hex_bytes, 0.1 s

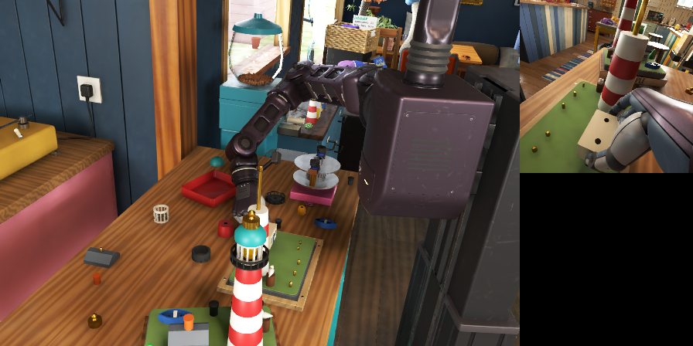R 40 587 906, 45 88 -13, -28 0 -96, 34, tips 12 8 104, 12 71 105, 6 38 53, -9 36 47, -18 35 42. Base. Camera 652, 2 44 90, 100 -5 0

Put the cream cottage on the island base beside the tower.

7EF802828800800800C3B800800800800800800800800800800800800800800800800800800
